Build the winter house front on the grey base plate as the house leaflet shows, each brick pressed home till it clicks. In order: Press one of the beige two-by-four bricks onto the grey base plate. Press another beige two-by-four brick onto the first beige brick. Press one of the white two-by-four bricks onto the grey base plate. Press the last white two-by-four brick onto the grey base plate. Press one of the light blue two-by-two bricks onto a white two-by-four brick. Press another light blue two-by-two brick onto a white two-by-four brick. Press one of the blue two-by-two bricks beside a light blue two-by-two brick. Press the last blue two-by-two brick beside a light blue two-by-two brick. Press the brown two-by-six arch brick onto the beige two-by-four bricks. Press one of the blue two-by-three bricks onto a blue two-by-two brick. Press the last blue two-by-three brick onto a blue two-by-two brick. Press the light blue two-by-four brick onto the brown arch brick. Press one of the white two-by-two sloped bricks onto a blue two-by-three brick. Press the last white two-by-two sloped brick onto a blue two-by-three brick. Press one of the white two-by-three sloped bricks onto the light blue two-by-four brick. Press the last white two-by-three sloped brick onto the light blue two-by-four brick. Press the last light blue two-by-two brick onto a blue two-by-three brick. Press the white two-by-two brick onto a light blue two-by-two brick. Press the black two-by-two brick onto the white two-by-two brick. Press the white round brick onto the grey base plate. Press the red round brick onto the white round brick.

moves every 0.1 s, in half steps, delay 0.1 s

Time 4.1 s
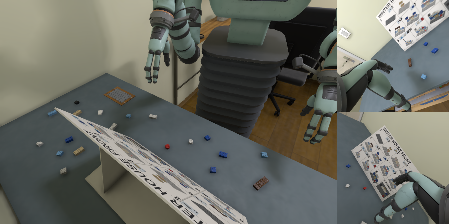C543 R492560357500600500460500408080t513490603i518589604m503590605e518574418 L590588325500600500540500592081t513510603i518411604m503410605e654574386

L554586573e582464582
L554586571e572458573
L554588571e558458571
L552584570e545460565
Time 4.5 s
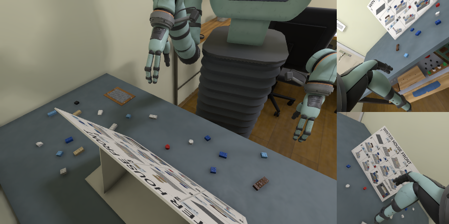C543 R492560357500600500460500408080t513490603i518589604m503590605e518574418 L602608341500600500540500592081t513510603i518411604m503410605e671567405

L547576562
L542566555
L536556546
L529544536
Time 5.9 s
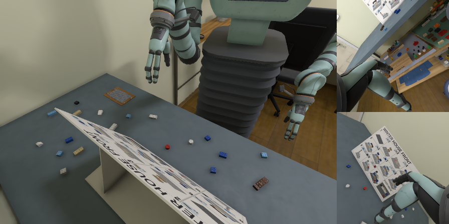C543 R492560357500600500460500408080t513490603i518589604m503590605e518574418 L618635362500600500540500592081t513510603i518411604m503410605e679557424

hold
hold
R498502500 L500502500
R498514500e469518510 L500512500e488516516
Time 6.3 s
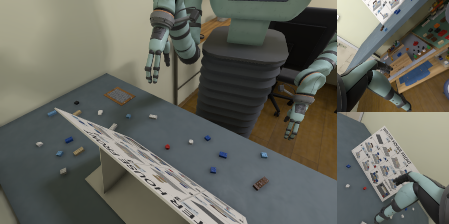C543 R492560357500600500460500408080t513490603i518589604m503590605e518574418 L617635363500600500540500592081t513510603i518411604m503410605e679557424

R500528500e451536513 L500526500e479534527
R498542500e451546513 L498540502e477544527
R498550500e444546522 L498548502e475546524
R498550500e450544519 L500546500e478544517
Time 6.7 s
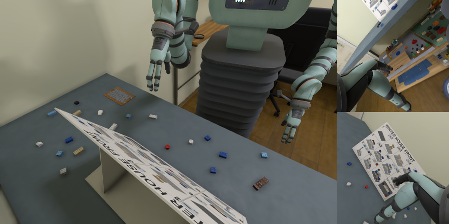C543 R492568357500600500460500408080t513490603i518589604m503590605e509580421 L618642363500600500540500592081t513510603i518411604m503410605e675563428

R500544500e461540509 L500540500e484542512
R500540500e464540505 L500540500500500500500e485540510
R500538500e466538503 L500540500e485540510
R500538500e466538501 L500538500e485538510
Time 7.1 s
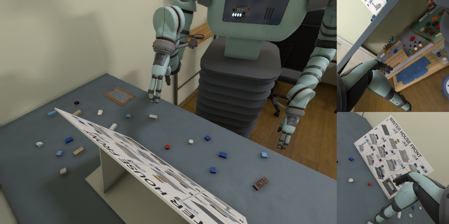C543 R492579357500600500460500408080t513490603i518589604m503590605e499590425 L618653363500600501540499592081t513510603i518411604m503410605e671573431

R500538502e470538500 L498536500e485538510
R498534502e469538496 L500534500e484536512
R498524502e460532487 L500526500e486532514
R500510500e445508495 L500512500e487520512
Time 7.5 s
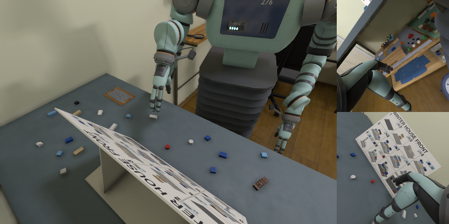C543 R491588357500600500460500408080t513490603i518589604m503590605e492599425 L618661363500600501540499592081t513510603i518411604m503410605e668581434

Re454490504 L500500498
hold
hold
R503498504
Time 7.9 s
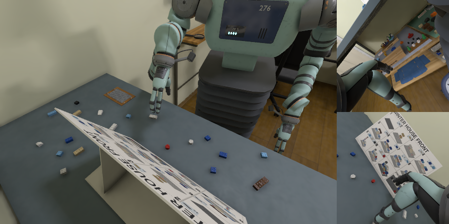C543 R491588357500600500460500408080t513490603i518589604m503590605e483599424 L617662362500600500540500592081t513510603i518411604m503410605e666584435

L500500502
Rm500499500
Ri498500500m500484499
Ri496500500m500463488
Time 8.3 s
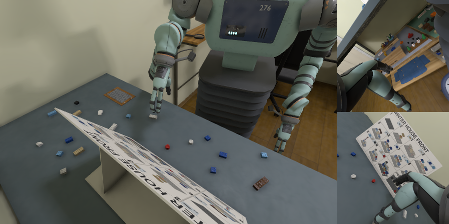C543 R491588357500600500460500408080t513490603i518589604m503589605e484599424 L617662362500600500540500592081t513510603i518411604m503410605e666584435

Ri496500500m501452468
Ri497500500m502463463
Rm501483472
hold
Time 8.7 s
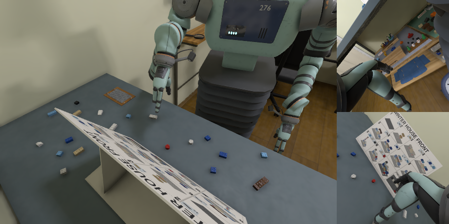C543 R492588357500600500460500408061t513490603i514589604m505538573e484599424 L617662362500600500540499592081t513510603i518411604m503410605e666584435

Rm500498494
Rm500500496
R492500503500504500500t500506501i500495501e485494508
R477502507500510500500t500511501i500489501e466486521
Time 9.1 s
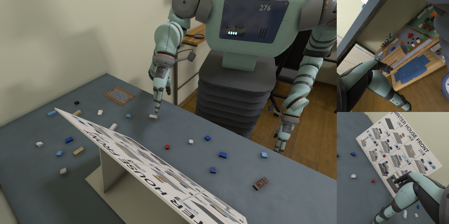C543 R491588357500600500460500408060t513490603i513589604m505536564e484599424 L617662362500600500540499592081t513510603i518411604m503410605e666584435

R457506514500516500500t500512501i500488501e468488531
R442510518500524500500t500513500i500487500
R426514522500534500500t500512500i500487500
R413518526500544500500t500512500i500487500
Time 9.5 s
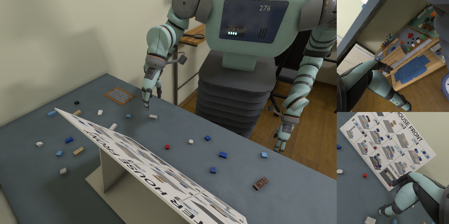C543 R481591360501600500446501416038t513504605i513573605m505537563e478597430 L617662362500600500540499592081t513510603i518411604m503410605e666584435

R403520529500552502500t500513500i500488500
R397520530500558502500t500511500i500495500
R395522530500560502500t500507500i500495500
R397520530500562502500t500502499i500493499m500500499
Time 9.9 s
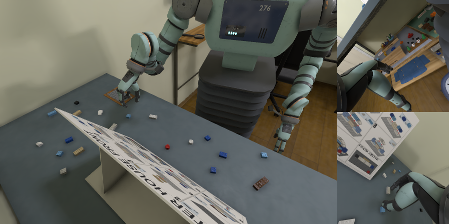C543 R459596366501600500418501443018t513518605i513562605m505537563e476597437 L617662363500600500540499592081t513510603i518411604m503410605e666584435

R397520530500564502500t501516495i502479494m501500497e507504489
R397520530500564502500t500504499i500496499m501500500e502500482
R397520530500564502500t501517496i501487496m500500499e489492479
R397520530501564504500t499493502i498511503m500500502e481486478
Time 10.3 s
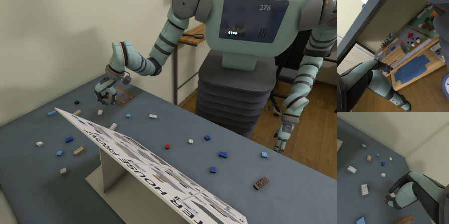C543 R436601372502600500401502488003t513527602i514549603m506537561e477597435 L617662362500600500540499592081t513510603i518411604m503410605e666584435

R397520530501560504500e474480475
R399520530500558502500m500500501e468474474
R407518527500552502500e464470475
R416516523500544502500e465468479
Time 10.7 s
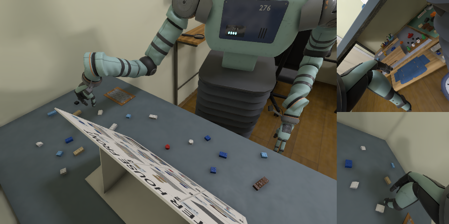C543 R413606378501600500405501532013t512522604i513558605m505537563e471592429 L617662362500600500540499592081t513510603i518411604m503410605e666584435

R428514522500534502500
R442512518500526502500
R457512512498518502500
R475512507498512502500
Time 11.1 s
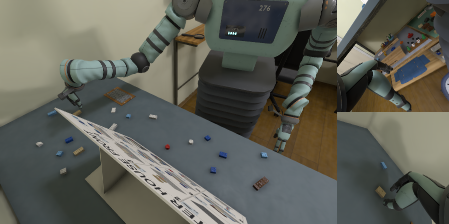C543 R398610381501600500416501554014t512520604i512558605m505537563e464585425 L617662362500600500540499592081t513510603i518411604m503410605e666584435

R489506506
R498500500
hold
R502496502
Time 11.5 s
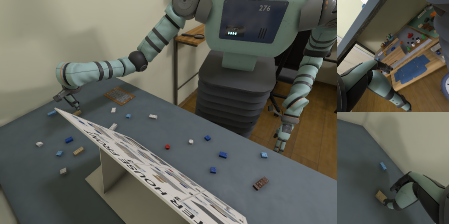C543 R395612382501600500418501557014t512520604i512558605m505537563e462583424 L617662362500600500540499592081t513510603i518411604m503410605e666584435

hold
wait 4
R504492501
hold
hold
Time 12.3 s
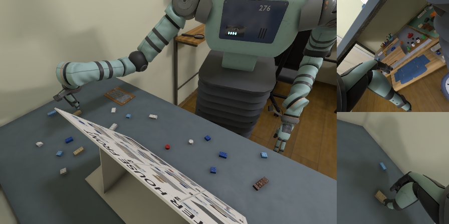C543 R395612382500600500418501557014t512520604i512558605m505537563e462584424 L617662362500600500540499592081t513510603i518411604m503410605e666584435

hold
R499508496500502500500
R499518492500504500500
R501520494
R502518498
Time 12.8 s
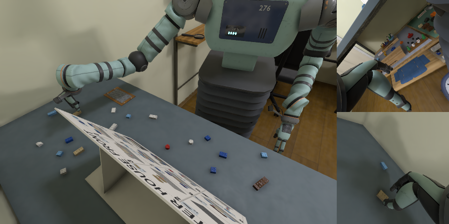C543 R395614381501600500419501558014t512520604i512558605m505537563e462583423 L617662362500600500540499592081t513510603i518411604m503410605e666584435

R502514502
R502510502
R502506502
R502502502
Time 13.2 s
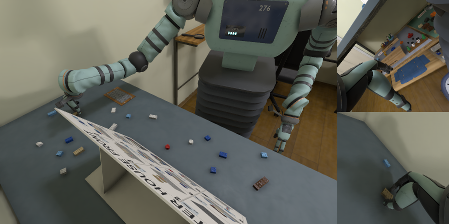C543 R395618381501600500419501559014t512520604i512558605m505537563e463584423 L617662362500600500540499592081t513510603i518411604m503410605e666584435

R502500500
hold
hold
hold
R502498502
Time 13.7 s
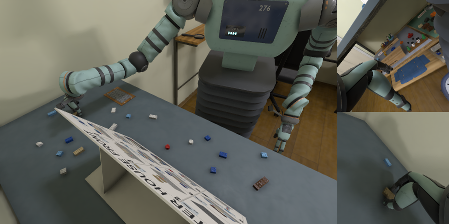C543 R395619381500600500419501559014t512520604i512558605m505537563e463584424 L617662362500600500540499592081t513510603i518411604m503410605e666584435

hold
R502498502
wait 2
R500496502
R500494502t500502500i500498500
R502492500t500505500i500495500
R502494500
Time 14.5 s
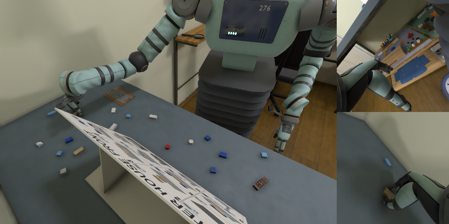C543 R395619381501600500419501559013t512521604i513558605m505537562e463584424 L617662362500600500540499592081t513510603i518411604m503410605e666584435

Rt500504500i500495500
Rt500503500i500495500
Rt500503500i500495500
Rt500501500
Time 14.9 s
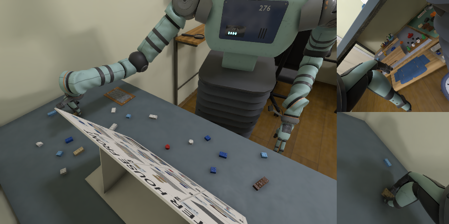C543 R395619381501600500419501559006t513526604i513552606m505537562e463584424 L617662362500600500540499592081t513510603i518411604m503410605e666584435

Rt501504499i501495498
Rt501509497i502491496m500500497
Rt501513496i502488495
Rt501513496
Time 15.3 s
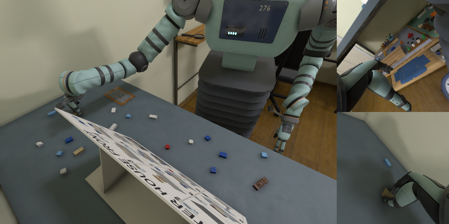C543 R395619381501600500419501559004t513526604i513550605m505537561e463584424 L617662362500600500540499592081t513510603i518411604m503410605e666584435

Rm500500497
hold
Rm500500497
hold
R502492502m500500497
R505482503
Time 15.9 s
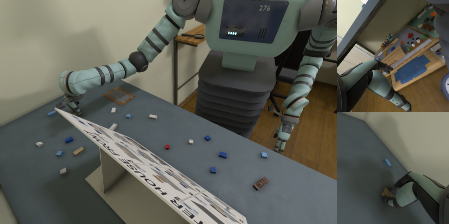C543 R395619381501600500419501559004t513527604i513550605m505537557e463584424 L617662362500600500540499592081t513510603i518411604m503410605e666584435

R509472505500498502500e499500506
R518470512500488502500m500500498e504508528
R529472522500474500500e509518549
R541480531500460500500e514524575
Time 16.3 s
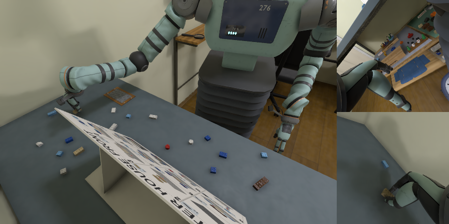C543 R397615382500600500417500555004t513527604i513550605m506537554e463585426 L617662362500600501540499592081t513510603i518411604m503410605e666584435

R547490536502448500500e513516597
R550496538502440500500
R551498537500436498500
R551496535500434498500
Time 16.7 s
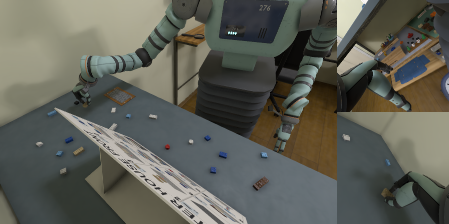C543 R406613389499600500402499521004t513527604i513550605m506537553e466588447 L617662363500600500540499592081t513510603i518411604m503410605e666584435

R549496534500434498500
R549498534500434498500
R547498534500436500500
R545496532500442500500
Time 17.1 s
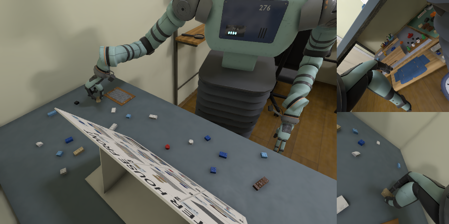C543 R417613397500600500404500472004t513527604i513550605m506537553e469582471 L617662363500600500540499592081t513510603i518411604m503410605e666584435

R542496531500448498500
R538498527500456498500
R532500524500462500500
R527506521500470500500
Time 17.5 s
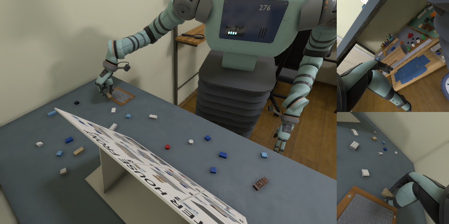C543 R426612404500600500423500437004t513527604i513550605m506537553e473574486 L617662363500600500540500592081t513510603i518411604m503410605e666584435

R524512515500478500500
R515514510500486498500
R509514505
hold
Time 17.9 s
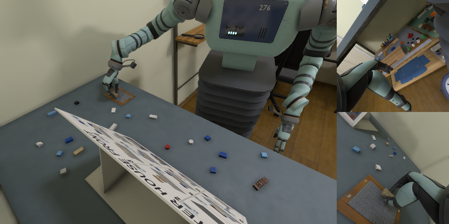C543 R430615408500600500435500424004t513527604i513550605m506537553e477571492 L617662363500600500540500592081t513510603i518411604m503410605e666584435

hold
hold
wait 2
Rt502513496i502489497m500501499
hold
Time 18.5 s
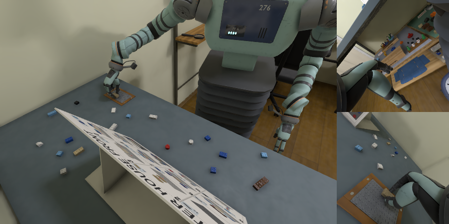C543 R431616408500600500435500424004t513527604i513550605m506537553e477572492 L617662363500600500540500592081t513510603i518411604m503410605e666584435

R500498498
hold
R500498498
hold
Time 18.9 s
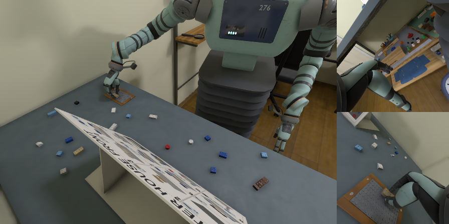C543 R431617408500600500435500424004t513528604i514551606m506538552e477572492 L617662363500600500540500592081t513510603i518411604m503410605e666584435

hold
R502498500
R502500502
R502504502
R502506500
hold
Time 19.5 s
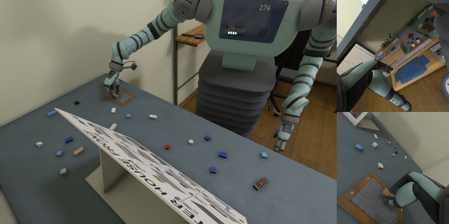C543 R431617408500600500435500424004t513528604i514551606m506538552e478572492 L617662363500600500540500592081t513510603i518411604m503410605e666584435

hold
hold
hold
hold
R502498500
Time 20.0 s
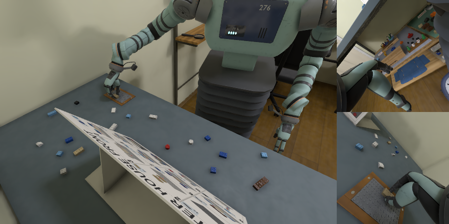C543 R431618408500600500435500424004t513527604i514551606m506538552e478572492 L617662363500600500540500592081t513510603i518411604m503410605e666584435

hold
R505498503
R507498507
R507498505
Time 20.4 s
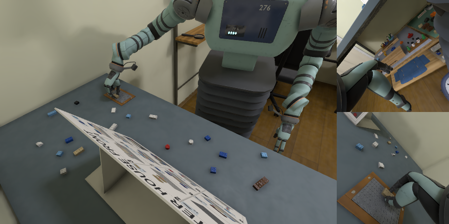C543 R431618409500600500435500424004t513528604i514551606m506538552e478572493 L617662363500600500540500592081t513510603i518411604m503410605e666584435

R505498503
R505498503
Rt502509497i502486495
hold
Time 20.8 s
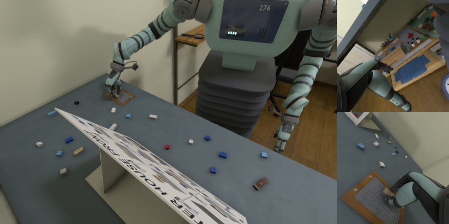C543 R432618410500600500435500424003t513529604i513553606m506538552e479572493 L617662363500600500540499592081t513510603i518411604m503410605e666584435

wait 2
R502498498t501506498i501488496
R499500496t501505498i501489496
Rt501505499i501491497
R500500498t501505499
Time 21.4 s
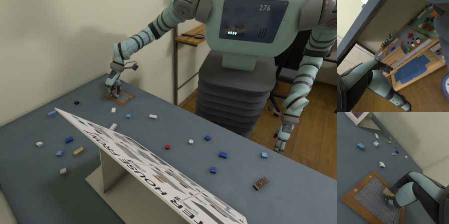C543 R432618409500600500435500424004t513528604i513551605m506538552e479572493 L617662363500600500540500592081t513510603i518411604m503410605e666584435

R500498500i501493498
R500496500t501504499i501495499
R500496500t500502500i500498500
Rt500499500i500501500
Ri500501500
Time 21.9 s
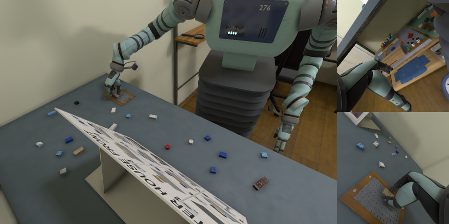C543 R431618409500600500435500424006t513526604i513552606m506538552e479572493 L617662363500600500540500592081t513510603i518411604m503410605e666584435

Rt500498500i500502500
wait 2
R502496498i500502500m500499503
Rt500499500m500499506
Rm500499507
Rt500499500m500500506
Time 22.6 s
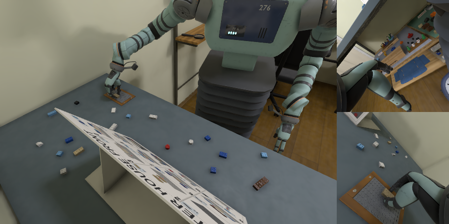C543 R431618409500600500435500424009t513524604i513555606m506537556e479572493 L617662363500600500540500592081t513510603i518411604m503410605e666584435

R502488500m500500504
R502480500t500499500
R504482501m500500502
R505488503
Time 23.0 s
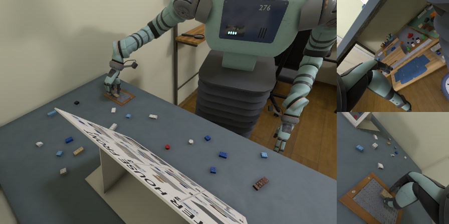C543 R432616409500600500435500424010t513523604i513556606m506537561e478571493 L617662363500600500540500592081t513510603i518411604m503410605e666584435

hold
hold
R502498500t500502500i500496500
Rt500505500i500494500
Ri500494500
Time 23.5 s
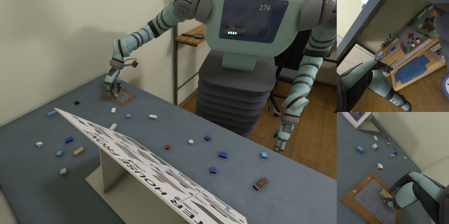C543 R432615410500600500435500424010t513523604i513555606m506537562e478570494 L617662363500600500540500592081t513510603i518411604m503410605e666584435

Rt500504500i501493500
Rt500504500i501494500
Rt500504500i501493499
Rt500504500
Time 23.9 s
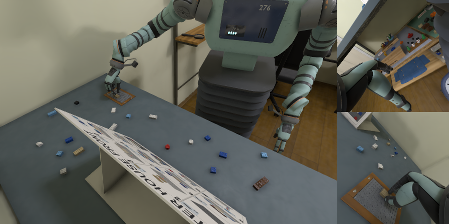C543 R432615410500600500435500424001t513528604i514547606m506537562e478570494 L617662363500600500540500592081t513510603i518411604m503410605e666584435

Rt500504500
Rt500504500
R502498500t500504500i500499500
R502502500t500502500i500499500
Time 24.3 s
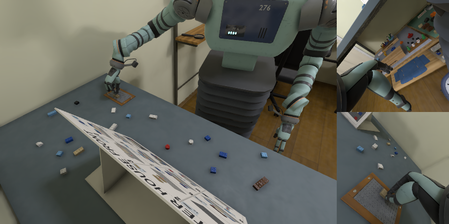C543 R432615410500600500435500424000t513532605i514543605m506537562e478570494 L617662363500600500540500592081t513510603i518411604m503410605e666584435

R500506500t500505498i501494498m500500499
R500508498t500507498i501493498m500500497
R502514500t500505498i501495498
R502518502m500500497
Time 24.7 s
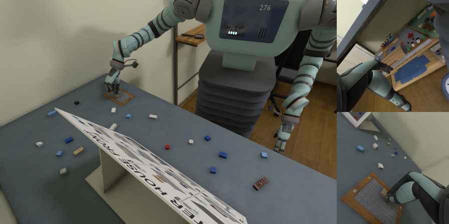C543 R432616410500600500435500424000t513534605i514542605m506537561e478571494 L617662363500600500540500592081t513510603i518411604m503410605e666584435

R500522502m500500498
R502526502t500504499i500499500
R502526502t501506499i500499500m500500501
Rt501507499
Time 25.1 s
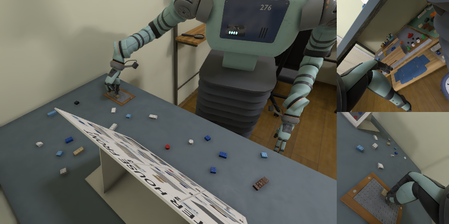C543 R432616409499600499435498424000t512532605i514540605m506537558e479571494 L618662363500600500540500592081t513510603i518411604m503410605e666584435

hold
Rt500505499m500500501
Ri500499500m500500502
Rt501511497i501492497m499500500
Rm500500498
R502530502
